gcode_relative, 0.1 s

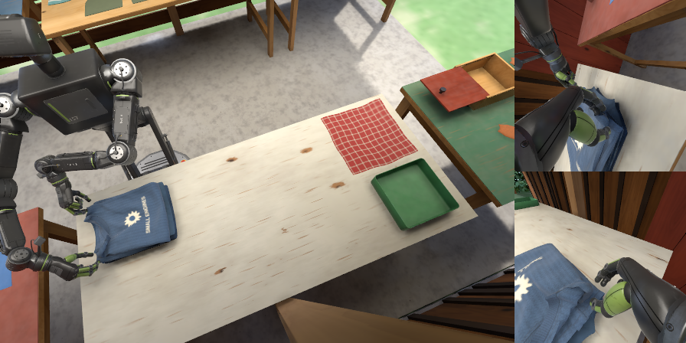R 616 -159 89, -24 53 -81, 91 41 0, 31, tips 15 24 124, 24 70 125, 6 70 125, -10 40 66, -22 39 59. L 366 -170 88, 19 41 -89, -91 43 0, 32, tips 15 -24 124, 24 -70 126, 6 -70 125, -10 -41 66, -21 -39 59. Base. Camera 979 456 1138, -42 12 -90, 35 93 -4

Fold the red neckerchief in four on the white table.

T1 G91 G1 X-0.1 Y-6.0 Z1.7 A-1.2 B-0.4 C-0.3 S30.9
T2 G91 G1 X2.5 Y-2.7 Z8.9 A-2.2 B1.1 C-0.1 S31.8
